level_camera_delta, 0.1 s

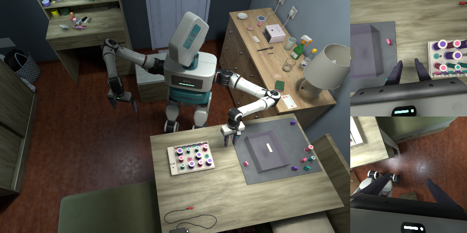R -331 1124 715, 0 100 0, -98 0 22, 128. L 337 1218 509, 7 96 -27, -97 0 -26, 43. Base. Camera 1375, -1 86 50, 100 1 0

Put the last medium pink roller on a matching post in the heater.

R500500500500500500500 L552500500498494499500 B500500500
